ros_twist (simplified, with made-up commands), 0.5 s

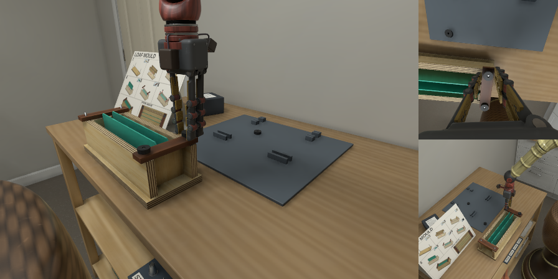R 465 188 141, 0 0 -100, 19 -98 0, 34. Base. Camera 183 -218 325, 59 70 -40, 76 -65 -1

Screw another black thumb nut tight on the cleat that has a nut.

twist: {linear: {x: 0.000, y: 0.000, z: 0.000}, angular: {x: 0.00, y: 0.00, z: 0.00}}
gripper: {position: 0.000}
cmd_vel: {linear: {x: 0.000, y: 0.000}, angular: {z: 0.000}}
